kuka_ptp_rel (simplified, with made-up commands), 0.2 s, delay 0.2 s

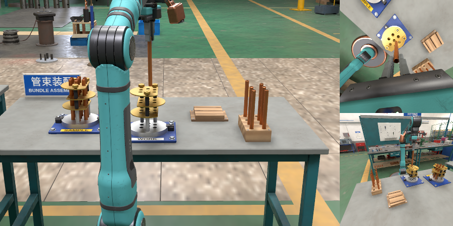R joints 29 -7 84 0 102 110, 503 -241 398, 1 -1 -100, 66 -75 1, 15. Base. Camera -1176 277 680, 89 -32 -32, -34 -94 0

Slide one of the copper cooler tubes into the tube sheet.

PTP_REL {A1 -0.02, A2 -0.02, A3 0.06, A4 0.00, A5 -0.04, A6 0.02}
GRIP(0.2)
